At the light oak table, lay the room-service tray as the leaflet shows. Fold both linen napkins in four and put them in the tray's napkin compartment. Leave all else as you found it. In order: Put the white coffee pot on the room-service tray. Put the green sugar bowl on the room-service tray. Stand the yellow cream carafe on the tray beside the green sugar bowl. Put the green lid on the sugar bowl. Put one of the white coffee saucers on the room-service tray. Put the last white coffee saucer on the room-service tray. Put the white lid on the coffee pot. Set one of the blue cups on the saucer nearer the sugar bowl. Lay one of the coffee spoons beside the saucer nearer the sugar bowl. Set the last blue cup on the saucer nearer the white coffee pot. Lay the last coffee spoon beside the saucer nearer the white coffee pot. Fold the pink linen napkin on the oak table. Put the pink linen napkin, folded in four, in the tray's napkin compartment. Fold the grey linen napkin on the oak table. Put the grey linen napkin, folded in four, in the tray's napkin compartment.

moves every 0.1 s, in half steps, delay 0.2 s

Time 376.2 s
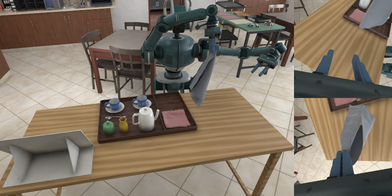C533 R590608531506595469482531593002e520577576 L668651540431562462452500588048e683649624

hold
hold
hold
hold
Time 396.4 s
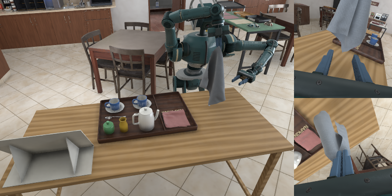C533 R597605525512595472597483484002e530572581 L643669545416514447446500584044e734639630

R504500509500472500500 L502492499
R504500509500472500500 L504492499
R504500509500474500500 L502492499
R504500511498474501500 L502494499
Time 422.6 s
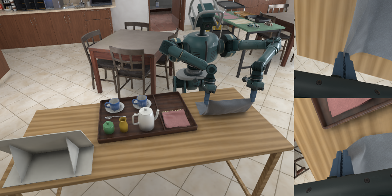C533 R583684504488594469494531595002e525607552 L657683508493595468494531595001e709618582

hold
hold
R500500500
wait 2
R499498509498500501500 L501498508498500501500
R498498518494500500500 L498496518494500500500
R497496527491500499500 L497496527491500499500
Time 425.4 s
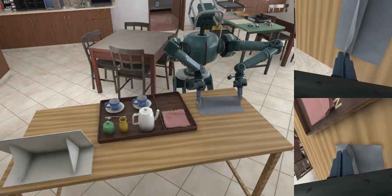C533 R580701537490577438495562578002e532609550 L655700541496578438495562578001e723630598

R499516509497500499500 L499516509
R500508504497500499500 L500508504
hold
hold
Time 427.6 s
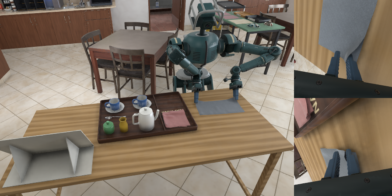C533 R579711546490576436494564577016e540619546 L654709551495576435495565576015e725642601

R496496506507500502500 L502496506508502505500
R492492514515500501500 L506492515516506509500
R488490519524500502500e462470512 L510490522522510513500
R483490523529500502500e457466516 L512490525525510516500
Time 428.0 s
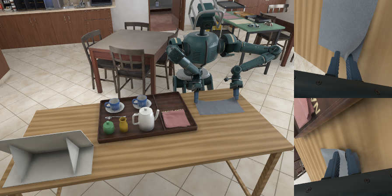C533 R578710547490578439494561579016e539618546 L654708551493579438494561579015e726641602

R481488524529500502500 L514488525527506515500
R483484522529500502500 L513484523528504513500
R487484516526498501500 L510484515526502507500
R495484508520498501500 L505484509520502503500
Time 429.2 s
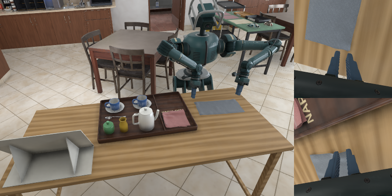C533 R574704553489594467491532594016e522608553 L658703558480592467491531595017e731633615

R513488501506476498500e489486511 L493488475515476490500
R515488501506476498504e493486509 L489488472516474492504
R518490502504476499500e493490505 L488490473514472492500
R518492502504474499500e495494504 L486492475514472492500
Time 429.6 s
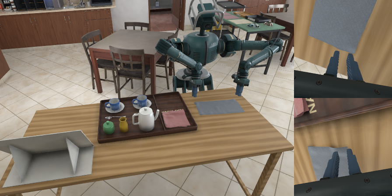C533 R576702554496595470476528593023e520606554 L656701553491597476477522595022e726628603

R516496503503474501500e503494503 L484496476512474493500
R518496502501474504504 L483496477511474494505
R520498503501474504500 L483500477511472496500
R520500503501474504500 L482500475512472498500
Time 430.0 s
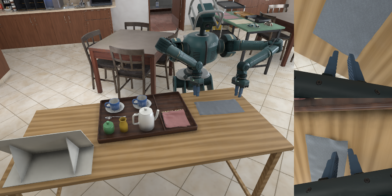C533 R580700554501596472459526587027e519604555 L653699547500599484459514590026e718624591

R521502505500472506500 L481502473511472500500
R523502504500472506505 L479502474511470500504
R525500503500472506500 L479502474510470503500
R526502505501470508500 L477502474510470503500
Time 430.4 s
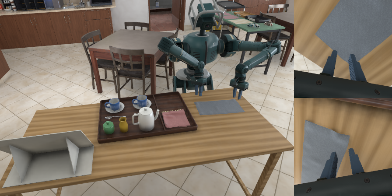C533 R585700555503596473441523577031e523603555 L649699542504600494440507580031e710623582

R526502507502470510500 L476502475510470503500
R527502505501470508504e537492497 L474502476510470503504e467500474
R527502505501470508500 L473502480510468503500
R527502505499470509500 L472502483509468501500
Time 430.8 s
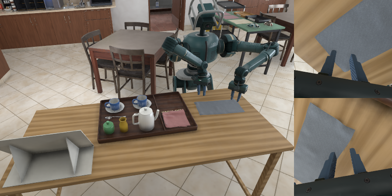C533 R590701556502597475424518562036e530603553 L644700536502600502424500564035e704625576

R530502506501470508500 L472504487509470501500
R531504503501472508504 L469502492506470500504
R533504502501472508500 L467504498507470497500
R533506502500470506500 L466506500509470496500
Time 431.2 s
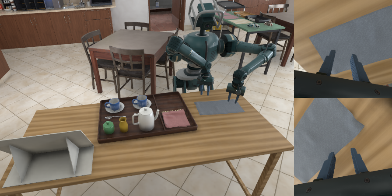C533 R597701557502597476411513543040e537602553 L638700533500600510411495544039e697625571

R537508501500470506500 L464508501509470496500
R539512500500470506503 L462510502509470496504
R539514502500470506500 L460516502509470496500
R539516500500470506500 L460520502507470495500
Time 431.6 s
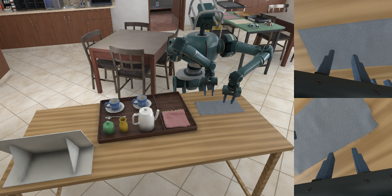C533 R604703557502597476403507523043e545604552 L630701533499599516403496522043e690627567

R536516499500472506500 L465520503504472494500
R530518499500476506500 L469520503503476497500
R523518498500482504500 L475522503501482497500
R515516499499486503500 L484522502499486498500
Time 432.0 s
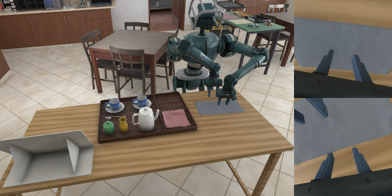C533 R612706557502597477400502501043e553607551 L622706533499598521400499501043e682629563

R506510500500492500500 L492514501499492498500
R502504499
hold
hold
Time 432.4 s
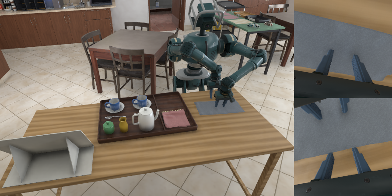C533 R615709557502597477400500492043e557610550 L619709534498598521400500492043e679631562

hold
L501502502
L501504502
L500506500
L499506498
L500506500
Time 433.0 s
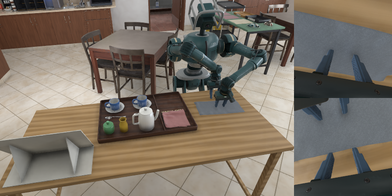C533 R615709557502597477400500492043e557610550 L619710534498598521400500492043e679632562

L500504500
L500504500
L500504500
L500504500
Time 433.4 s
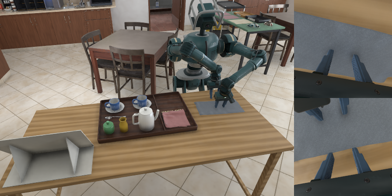C533 R615709557502597477400500492043e557610550 L619711534498598521400500492043e679632562

L500504500
L500506500
L499506498
L500506496
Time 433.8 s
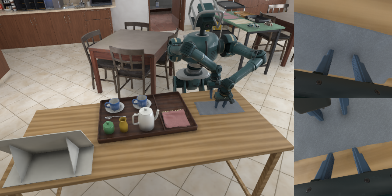C533 R615709557502597477400500492043e557610550 L619712534498598521400500492043e679633562

L500504494
L500504494
L500504494
L500506494
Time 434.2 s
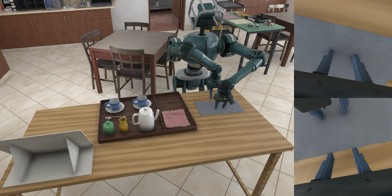C533 R615709557502597477400500493043e557610550 L619713533498598521400500492043e678634562

L502506493
L502506493
L502506493
L502506493
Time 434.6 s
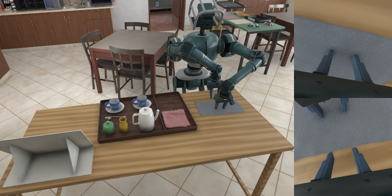C533 R615709557502597477400500492043e557610550 L619713532498598521400500492043e677634561

L501504491
L501504491
hold
hold
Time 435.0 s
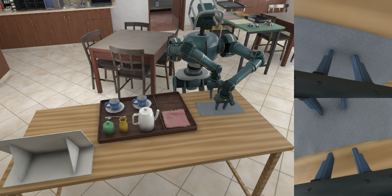C533 R615709557502597477400500492043e557610550 L619713530498598521400500492043e676634561

hold
L500494496
L501482491497500499500
L501480480494502500500
L502488471492502501500
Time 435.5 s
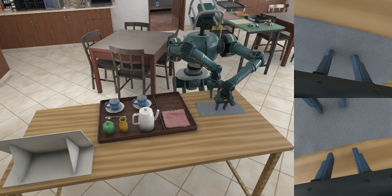C533 R615709557502597477400500492043e557610550 L619713530498598521400500492043e676634561

L502496461491500499500
L501502457491500499500
L501510468494500500500
L502514482496500500500
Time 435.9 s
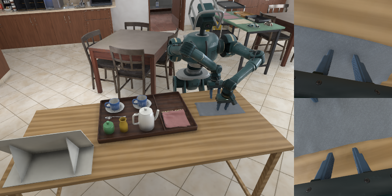C533 R615709557502597477400500492043e557610550 L619710524499599516400500493043e675633561

L502510493
L499504498
hold
hold
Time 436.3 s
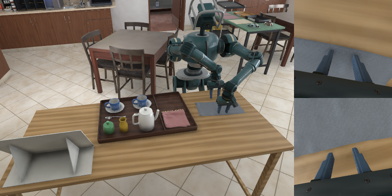C533 R615709557502597477400500493043e557610550 L620712519499599512400500493043e673635560

hold
L500504500
L500506500
L500508500
L500508500
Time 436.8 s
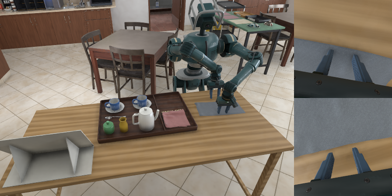C533 R615709557502597477400500492043e557610550 L619712519499599512400500493043e673635560

L500508500
L501510502
hold
L500510500500500500496
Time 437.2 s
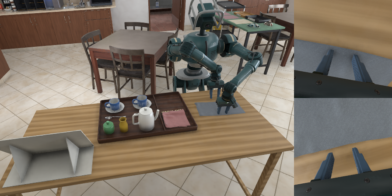C533 R615709557502597477400500492043e557610550 L619713519499599512400500493043e672635560

L500508500
L501508502502500499497
hold
L501508502500500500496
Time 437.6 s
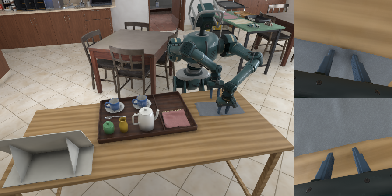C533 R615709557502597477400500492043e557610550 L619713519499599511400500493037e672635560

hold
L503508501502500499497
hold
L501508502503500501496
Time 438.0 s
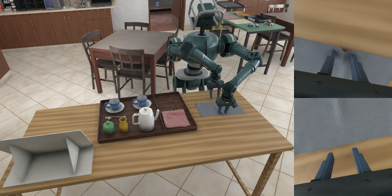C533 R615709557502597477400500492043e557610550 L619713519499599511400500493030e673635560

hold
L501510502500500500496
hold
L501508502500500500497
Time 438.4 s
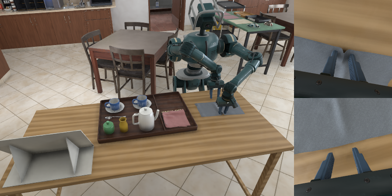C533 R615709557502597477400500492043e557610550 L619713519499599512400500493023e673636560

hold
L501508502503500501496
hold
L500508500502500499496
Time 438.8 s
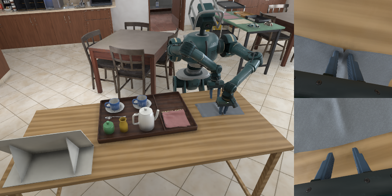C533 R615709557502597477400500492043e557610550 L619713519499599511400500493017e673635560

hold
L501508502500500500497
hold
L501510502500500500497
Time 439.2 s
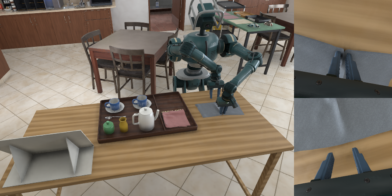C533 R615709557502597477400500492043e557610550 L619713519499599512400500493010e672635560

hold
L501508502502500499497
hold
hold
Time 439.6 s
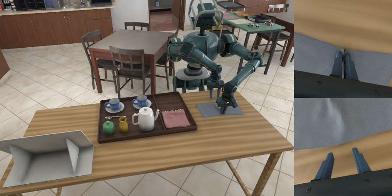C533 R615709557502597477400500492043e557610550 L619713519499599511400500493003e673635560

hold
hold
L501508502501500502505
hold
hold
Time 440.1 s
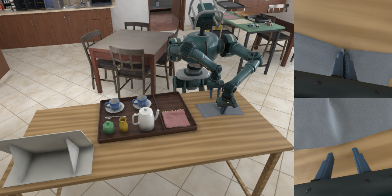C533 R615709557502597477400500492043e557610550 L619713519499599512400500493002e672635560

L501508502502500499500
hold
hold
R502500493e503496503 L501504502
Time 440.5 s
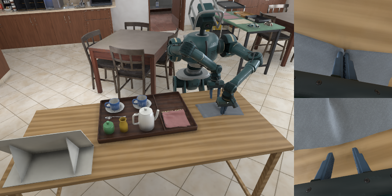C533 R615709557502597477400500492043e557610550 L619713519499599512400500493002e673635560

R501498485503500501503 L501500502
R502498476 L501494502
R500498472504500500500 L499486503
R501502470504500500500 L499482503
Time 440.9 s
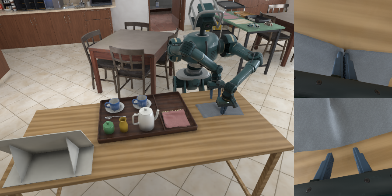C533 R615709555501598478400500493046e557609551 L620713519499599512400500493002e673635560

R501504470506500500500 L501482502
R502510471506500500500 L501486502
R502512476504500500500 L499488503
R501514485503500501500 L498492501
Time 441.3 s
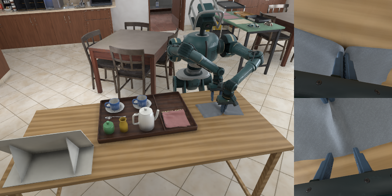C533 R615709548501598482400500493046e554612549 L620709519499599512400500493002e674634560

R500514494503500501500 L500496500499498498500
R501508497 L500498500
L500500500500500500500
L500500500
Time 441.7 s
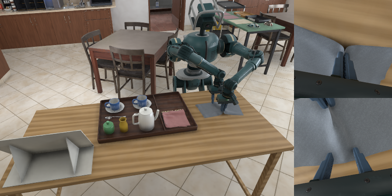C533 R616712545501599485400499492046e553615548 L619708520500599512400501492002e674632560

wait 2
R500504500
R500506500
R500506500
R500506500
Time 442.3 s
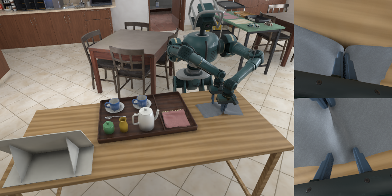C533 R616712545501599484400499492046e553615548 L619708520499599512400500492002e674632560

R500506500
R500506500
R500506500
R500506500500500500496
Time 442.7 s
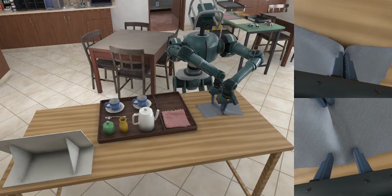C533 R616714545501599484400499492046e554616548 L619708520499599512400500492002e674632560

R500506500
R500506500500500500496
R500506500500500500497
hold
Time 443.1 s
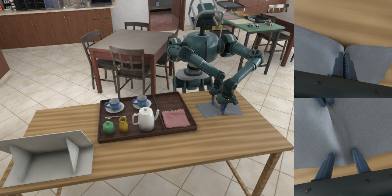C533 R616714545500599484400499492042e554617548 L619708520499599512400500492002e674632560

hold
R500506500501500497496
hold
R500504500500500500497
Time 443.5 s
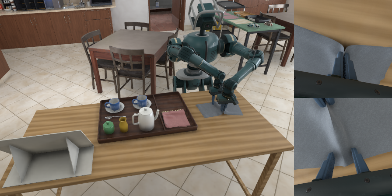C533 R616714545500599484400499492040e554617548 L619708520499599512400500492002e674632560

hold
R502506499499500498496
hold
R500504500500500500497
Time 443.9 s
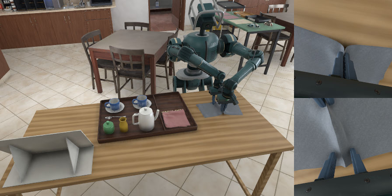C533 R616714545500599484400499493033e554617548 L619708520499599512400500492002e674632560

hold
R500506500500500500496
hold
R500504500502500499496
